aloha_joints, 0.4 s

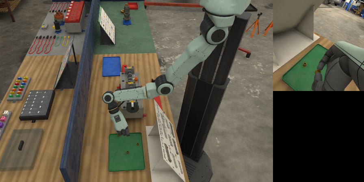R joints 52 26 56 34 -104 -95, 433 -282 87, -21 18 -96, 64 77 1, 1, tips 22 40 128, 24 68 130, 8 53 78, -14 50 70. Torso joints 838. Base. Camera 1145 248 1247, -62 -41 -67, -56 83 2
[0.905, 0.455, 0.982, 0.598, -1.810, -1.652, 0.01, 0.022, 0.040, 0.128, 0.024, 0.068, 0.130, 0.008, 0.053, 0.078, -0.014, 0.050, 0.070, 0.838, 0.000, 0.000, 0.000]

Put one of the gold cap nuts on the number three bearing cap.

[1.112, 0.544, 0.918, 0.651, -1.718, -1.478, 0.00, 0.023, 0.048, 0.126, 0.026, 0.061, 0.127, 0.008, 0.053, 0.077, -0.014, 0.051, 0.067, 0.838, 0.000, 0.000, 0.000]
